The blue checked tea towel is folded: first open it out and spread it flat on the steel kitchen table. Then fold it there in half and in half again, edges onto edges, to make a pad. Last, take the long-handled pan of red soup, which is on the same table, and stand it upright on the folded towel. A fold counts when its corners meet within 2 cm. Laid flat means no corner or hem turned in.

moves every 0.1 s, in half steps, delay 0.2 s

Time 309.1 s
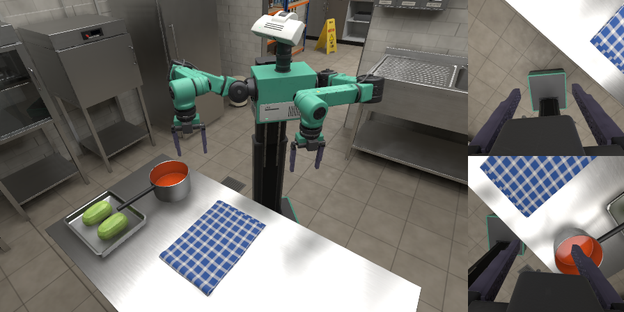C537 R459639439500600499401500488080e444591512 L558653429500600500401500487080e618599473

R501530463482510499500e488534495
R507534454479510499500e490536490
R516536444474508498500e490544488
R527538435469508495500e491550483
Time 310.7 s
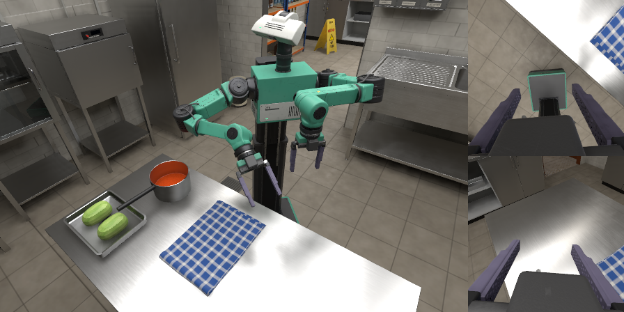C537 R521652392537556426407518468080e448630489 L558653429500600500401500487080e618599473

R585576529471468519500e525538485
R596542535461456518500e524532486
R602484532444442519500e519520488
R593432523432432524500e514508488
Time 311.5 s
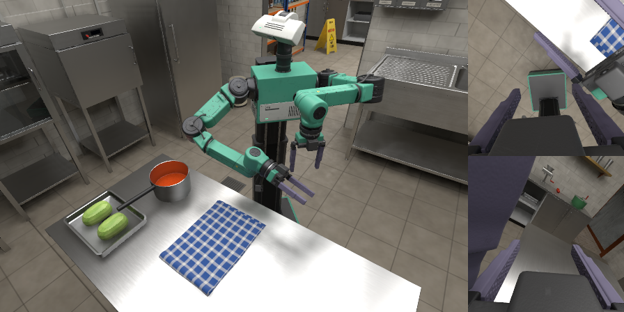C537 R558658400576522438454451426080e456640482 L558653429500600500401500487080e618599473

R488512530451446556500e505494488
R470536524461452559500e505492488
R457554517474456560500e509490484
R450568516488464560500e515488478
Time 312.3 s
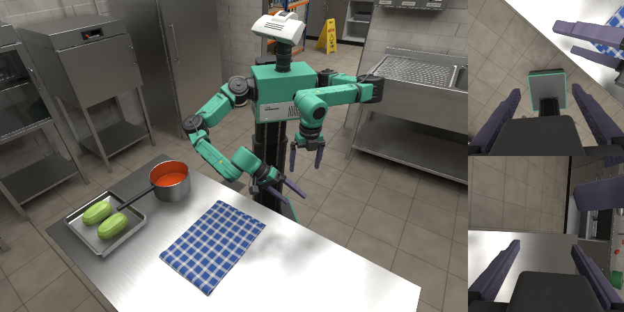C537 R547673410571568482557430458080e458636477 L558653429500600500401500487080e618599473

R427540503518504555500
R426526500515508552500
R429512497513510548500
R436502498510512542500
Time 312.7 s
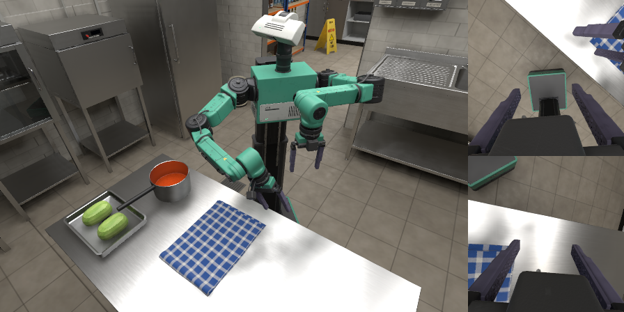C537 R532684410537593494580465451080e463631470 L558653429500600500401500487080e618599473

R445498498507510534500
R455494499505510527500
R467492500504508523500
R479494502502504515500
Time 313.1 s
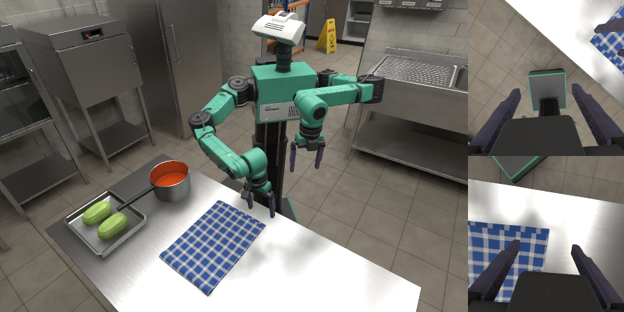C537 R518685409509600499581492442080e467626466 L558653429500600500401500487080e618599473

R490496502
hold
hold
hold
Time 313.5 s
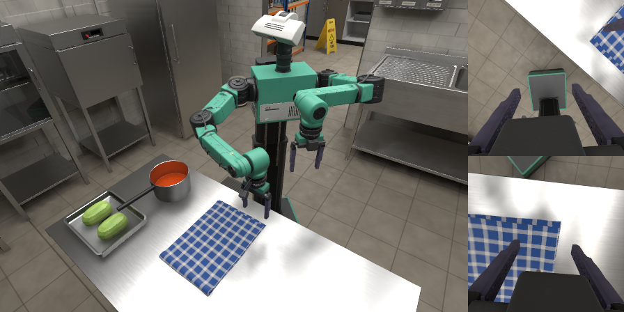C537 R514685409500600500580500440080e468625465 L558653429500600500401500487080e618599473

hold
hold
R503496506
hold
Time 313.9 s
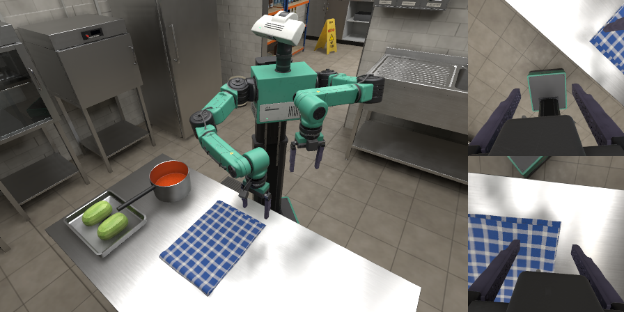C537 R514685409500600500580500440080e468625465 L558653429500600500401500487080e618599473

hold
hold
R503500503 L504504498493508504500
R503504503500502500492 L505510491485516508496
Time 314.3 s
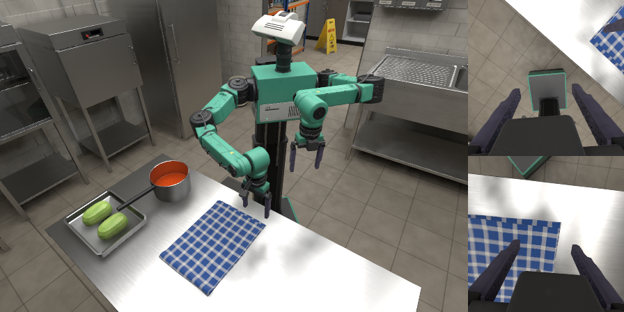C537 R514684409500600500580500440080e468624465 L558653429500600500401500487080e618599473

R503510503 L511518483476528514500
R502512504499500501485 L513524477468538517500
R503514503 L515526473464544518500
R501516501500500500494 L513526474463546520494
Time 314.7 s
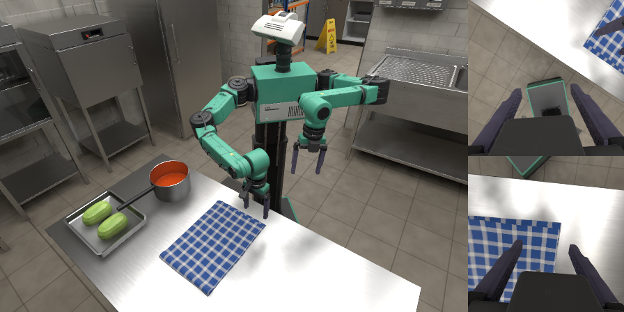C537 R514686409500600500579500439065e468625465 L559656426492599488400492504076e624601474

R500516503 L512524476463546523500
R500516503500500500494 L510524474463546523500
R500516503 L509524476463544520500
R500514503500500500493 L510524477463544520494e541532541
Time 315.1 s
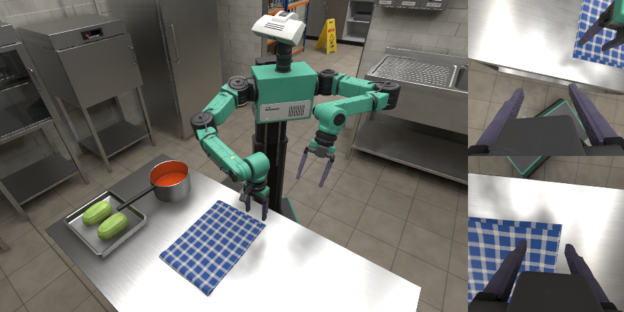C537 R514690409500600500580500439053e469626465 L561662420469589468410483540070e639610482

R500514503 L509522478461546521500e534530540
R500516503 L511520480461546521500
R501516501 L509520481463544520500
R501514501500500500492 L509520481465542520496
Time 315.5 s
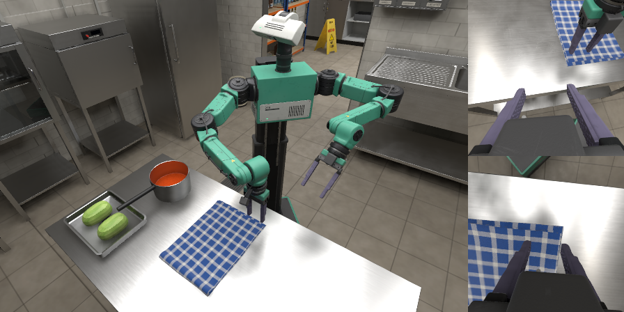C537 R514693409500600500580500439046e469628465 L563667415447575460429486569064e649618491

R499510501 L508514486472532515500
R499506501 L504508493479522511500
L500502500489512503500
hold
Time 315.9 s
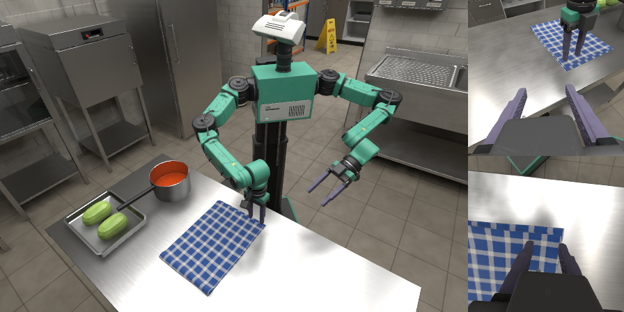C537 R514697409500600501580501439038e470629465 L565671410425555463455497589060e651624494

hold
hold
hold
hold
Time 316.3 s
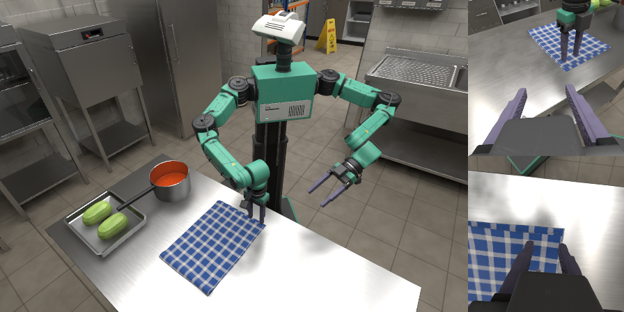C537 R514697409500600501580500439038e470629465 L565672410423553464458500591060e650626494

R499500501 L500498503
hold
hold
hold
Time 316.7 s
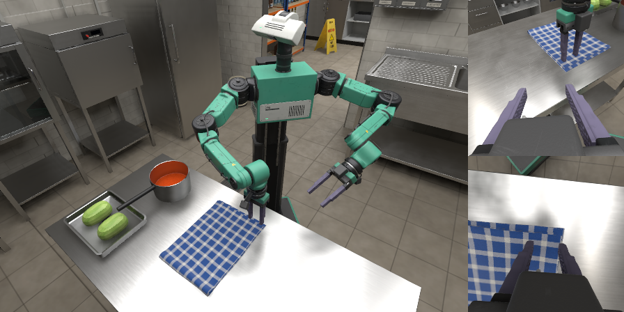C537 R514697409500600501580500439038e470629465 L565672410423553464458500591060e650626494

R499504501 L500498503
R497516503
R497524503
R496528504
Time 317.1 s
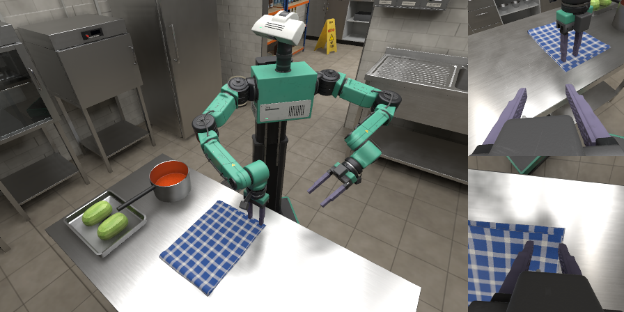C537 R514698409500600501580500439038e470629465 L565672410423553464458500591060e650626494

R496520504
R499514504
R499510504
R500502503
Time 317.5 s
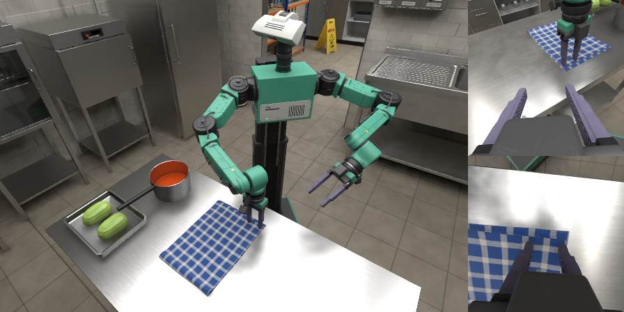C537 R513703409500600501580500439038e470631466 L565672410423553464458500591060e650626494

hold
hold
R500502503
hold
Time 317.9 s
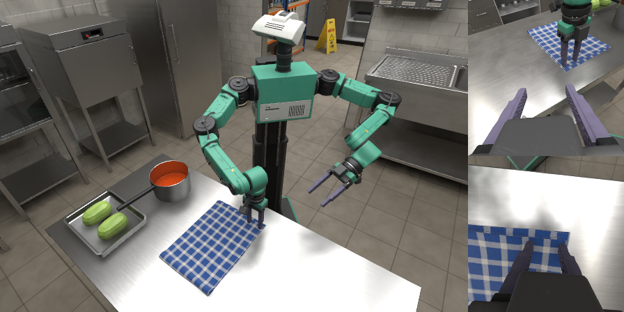C537 R513704409500600500580500439038e470631466 L565672410423553464458500591060e650626494

R500502503
hold
L500498503
hold
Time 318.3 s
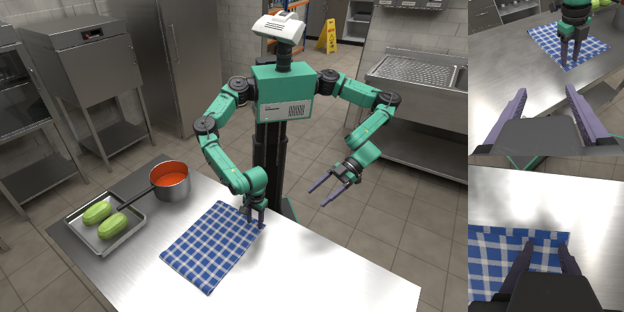C537 R513704409500600500580500439038e470632466 L565672410423553464458500591060e650626494

hold
R499502501500500500492
R499502501500500500490
R499502501500500500490
